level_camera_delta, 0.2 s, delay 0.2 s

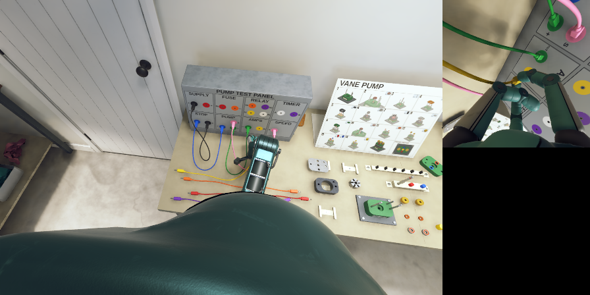R 155 754 456, 12 61 79, 9 -80 60, 20, tips 0 29 106, 10 6 148, -13 7 150. Base. Head 18 61. Camera 1688, 0 87 49, 100 0 0

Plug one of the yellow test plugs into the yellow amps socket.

R500504516498499500485t500500500i484491489m517490488 B500500500 E499500
